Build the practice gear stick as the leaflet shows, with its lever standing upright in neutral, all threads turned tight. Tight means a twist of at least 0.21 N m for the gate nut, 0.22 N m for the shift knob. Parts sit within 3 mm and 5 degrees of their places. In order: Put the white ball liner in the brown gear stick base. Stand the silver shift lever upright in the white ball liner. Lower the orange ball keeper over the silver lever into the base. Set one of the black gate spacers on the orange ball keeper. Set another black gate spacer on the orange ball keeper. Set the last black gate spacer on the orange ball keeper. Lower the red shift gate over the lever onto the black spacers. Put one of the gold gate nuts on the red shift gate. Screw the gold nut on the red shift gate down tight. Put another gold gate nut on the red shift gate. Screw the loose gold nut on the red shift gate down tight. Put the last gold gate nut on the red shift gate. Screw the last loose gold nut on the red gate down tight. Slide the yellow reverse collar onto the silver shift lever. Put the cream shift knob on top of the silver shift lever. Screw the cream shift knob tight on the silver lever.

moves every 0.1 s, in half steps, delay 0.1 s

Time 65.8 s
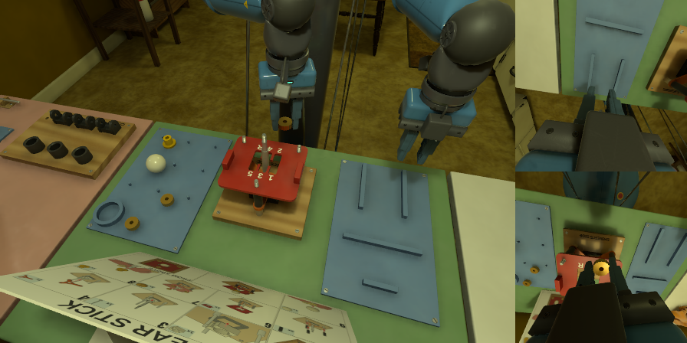C551 R511602360500600501599500510029e469550427 L568607342499600500404499529024e570547422

R521516470499474498500
R508512484
R502508496
hold
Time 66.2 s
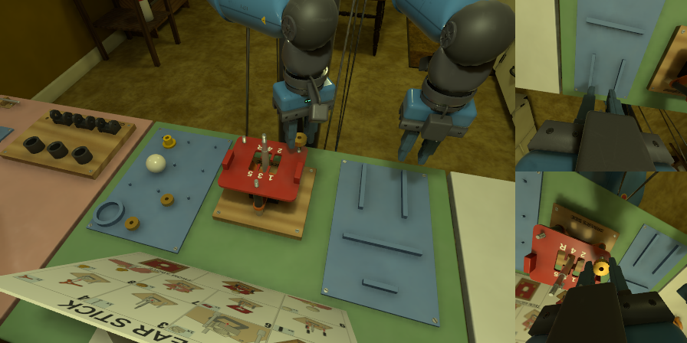C551 R516605353500600501595500531029e474549420 L568607342500600500404500529024e570547422

R501500502500500500500
R500500500
hold
hold
hold
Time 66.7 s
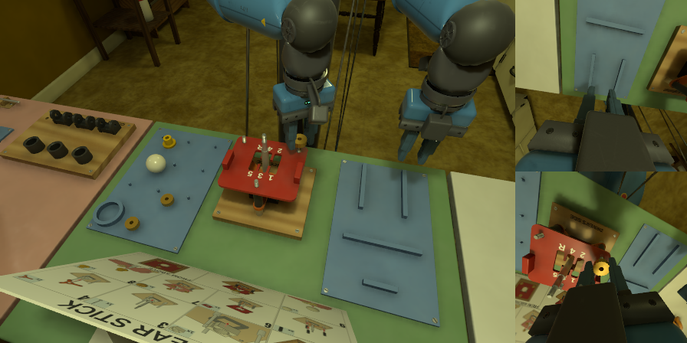C551 R516606353500600500595500531029e474549420 L568607342500600500404500529024e570547422

R501500502
R501502502
R501506502
R501508502
R500508500
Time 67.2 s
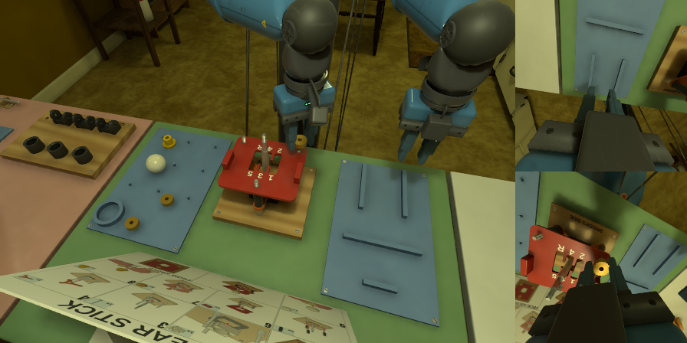C551 R517607353500600500595500531029e474549420 L568607342500600500404500529024e570547422

R500508500
R500506500
R500506500
R500508500
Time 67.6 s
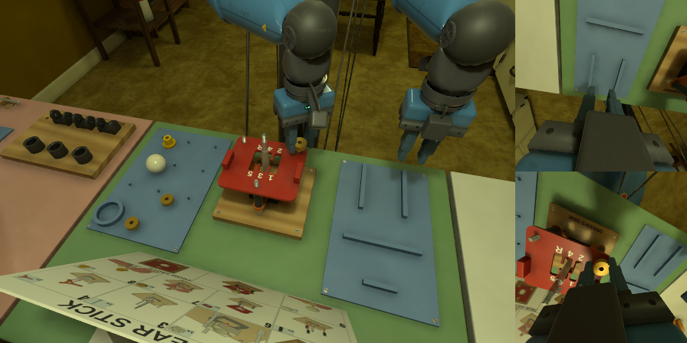C551 R517608353500600500595500531029e474549420 L568607342500600500404500529024e570547422

R500508500
R500506500
R500500500
hold
